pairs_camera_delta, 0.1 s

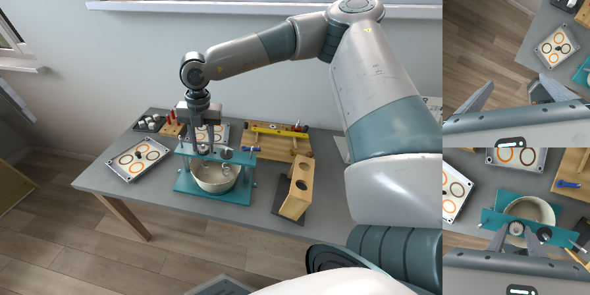R -64 1 572, 0 72 70, 99 8 -8, 47. L -592 -61 429, 0 72 70, 93 -26 27, 128. Base. Head -22 44. Camera 567, 0 -72 -70

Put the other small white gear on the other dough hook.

R: position x=+0 y=-6 z=-4 | L: position x=+0 y=+0 z=+0 | base forward=+0 left=+0 turn_left=+0.0 | head pan=+0.1 tilt=+0.0
